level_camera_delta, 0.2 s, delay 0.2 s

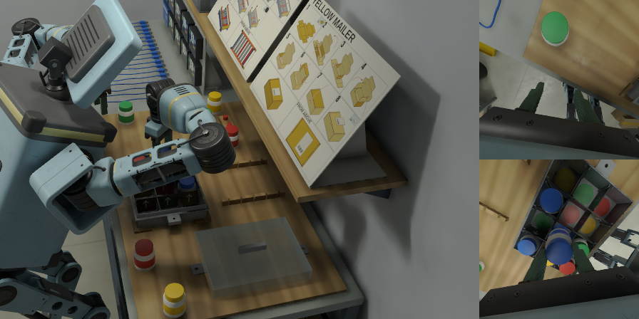R -152 1049 1343, 0 100 -1, -47 0 -88, 47. L -394 1080 1613, 1 100 0, 53 0 -85, 57. Base. Camera 1208, 5 62 78, 100 -8 0

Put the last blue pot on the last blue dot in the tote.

R496518498500500500490 L500500500 B500500500
